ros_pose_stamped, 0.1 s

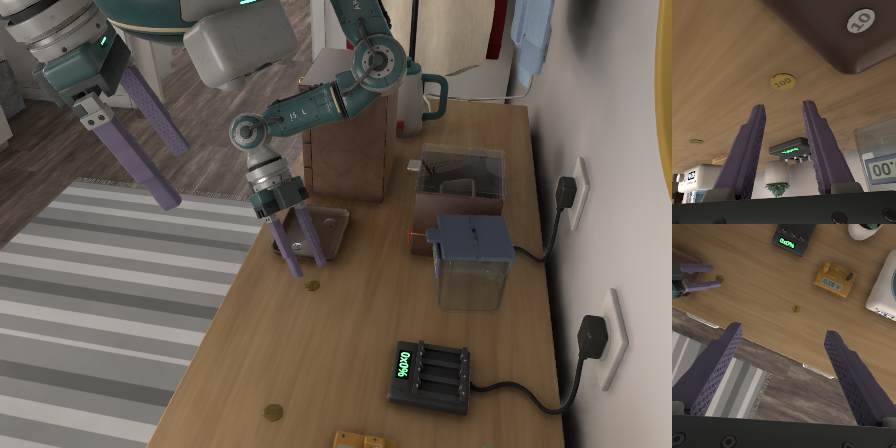R 366 -172 366, 13 36 -92, 90 -44 -4, 80. L 233 41 43, 60 6 -80, -9 100 1, 35. Camera 843 -287 650, -67 42 -61, 54 84 -1
right_pose: {position: {x: 0.3655, y: -0.1718, z: 0.3663}, orientation: {x: -0.834, y: -0.515, z: -0.156, w: 0.123}}
right_gripper: {position: 0.0800}
left_pose: {position: {x: 0.2335, y: 0.0408, z: 0.0434}, orientation: {x: -0.041, y: 0.947, z: 0.018, w: 0.319}}
left_gripper: {position: 0.0352}

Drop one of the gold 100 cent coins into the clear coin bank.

right_pose: {position: {x: 0.3655, y: -0.1718, z: 0.3662}, orientation: {x: -0.834, y: -0.515, z: -0.156, w: 0.122}}
left_pose: {position: {x: 0.2318, y: 0.0419, z: 0.0415}, orientation: {x: -0.042, y: 0.948, z: 0.014, w: 0.316}}
